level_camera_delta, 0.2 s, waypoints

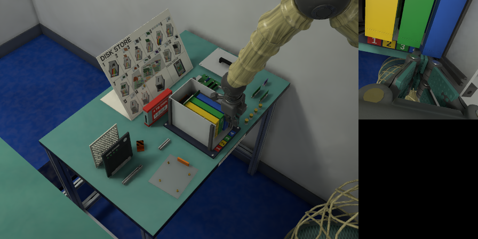R 206 1090 900, 10 99 12, 63 -16 76, 0. Base. Camera 1187, 0 77 64, 100 0 0

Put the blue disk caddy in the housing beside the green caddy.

R493500506500500500500
